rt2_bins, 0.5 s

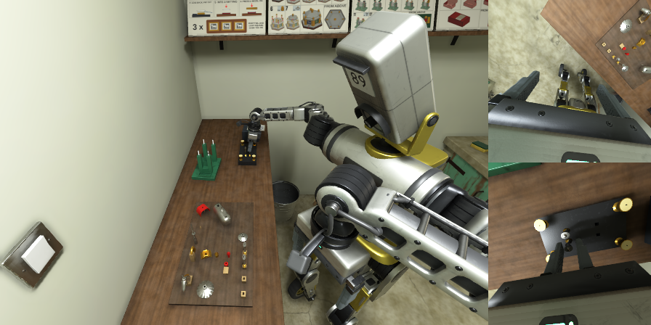R 72 -689 77, 16 -9 -98, -52 -86 0, 24. L 379 140 378, 0 0 -100, 0 -100 0, 110. Base. Camera 596 275 809, -36 -71 -61, -88 47 -3

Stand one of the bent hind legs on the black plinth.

0 137 128 158 128 128 128 168 128 128 128 128 128 128 0 128 128 128
